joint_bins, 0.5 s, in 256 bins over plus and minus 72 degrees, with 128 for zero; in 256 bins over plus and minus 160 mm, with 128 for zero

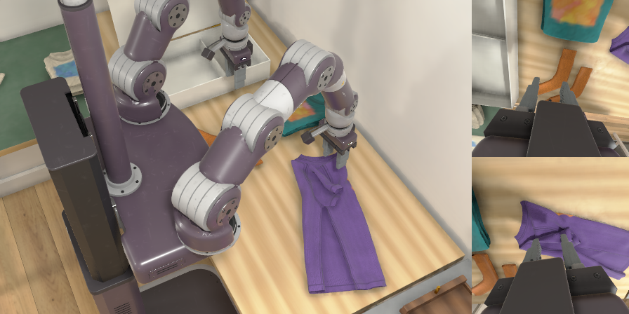R joints -22 55 10 84 -3 27 16, 500 -15 105, 7 0 -100, 15 -99 1, 42. L joints 20 35 -2 131 0 16 -19, 357 296 190, 0 0 -100, 1 -100 0, 43. Torso joints 777. Base. Camera -164 -778 1313, 28 57 -78, 90 -44 0

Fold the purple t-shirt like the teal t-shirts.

120 137 128 118 118 130 169 121 128 128 128 128 128 128 128 117 128 128 128 128
